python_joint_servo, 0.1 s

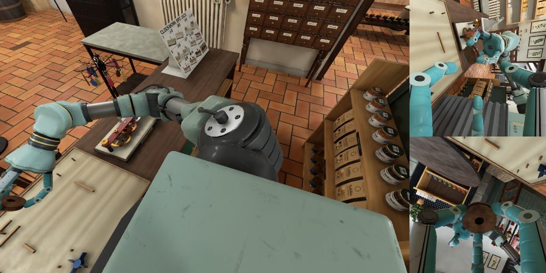R joints 56 36 -58 91 -87 60 24, 552 -27 219, 11 89 -44, -99 14 3, 46, tips 0 -28 146, 28 16 146, -29 17 146. L joints 62 41 -57 80 -70 80 -74, 548 95 276, -6 -95 -32, 34 -32 88, 77, tips 0 48 147, 40 -23 147, -40 -23 147. Torso joints 387. Base. Head -71 53. Camera 51 -70 653, 19 -57 -80, -95 -33 0
right.servo_j([0.983, 0.635, -1.017, 1.585, -1.525, 1.048, 0.424])
right.gripper.move(0.046)
right.move_thumb(0.000, -0.028, 0.146)
right.move_index(0.028, 0.016, 0.146)
right.move_middle(-0.029, 0.017, 0.146)
left.servo_j([1.076, 0.713, -1.003, 1.390, -1.227, 1.390, -1.290])
left.gripper.move(0.077)
left.move_thumb(0.000, 0.048, 0.147)
left.move_index(0.040, -0.023, 0.147)
left.move_middle(-0.040, -0.023, 0.147)
torso.move(0.387)
base.move(0.000, 0.000, 0.000)
head.move(-1.239, 0.925)

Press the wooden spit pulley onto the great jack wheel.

right.servo_j([0.876, 0.496, -0.881, 1.426, -1.316, 1.076, 0.044])
right.gripper.move(0.031)
right.move_thumb(0.000, -0.012, 0.140)
right.move_index(0.007, 0.004, 0.137)
right.move_middle(-0.008, 0.005, 0.137)
left.servo_j([0.903, 0.648, -0.881, 1.226, -1.046, 1.423, -1.505])
left.gripper.move(0.049)
left.move_thumb(0.000, 0.040, 0.145)
left.move_index(0.027, -0.016, 0.144)
left.move_middle(-0.027, -0.016, 0.144)
